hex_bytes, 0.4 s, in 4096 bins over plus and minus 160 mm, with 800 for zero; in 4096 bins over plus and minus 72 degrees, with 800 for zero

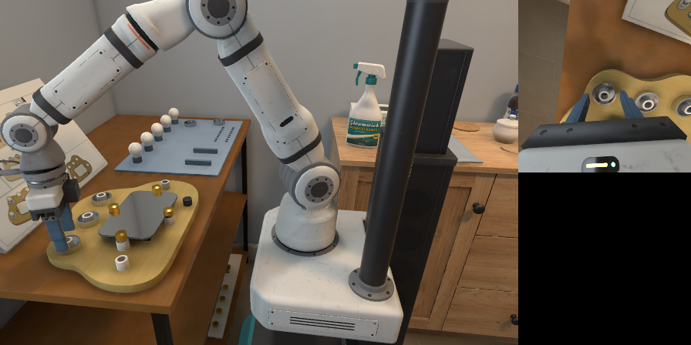R -385 428 556, 0 100 -1, -26 1 96, 56. Base. Camera 1261, 0 46 89, 100 0 0

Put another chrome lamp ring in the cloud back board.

62DAF65F88008017F2746800800800
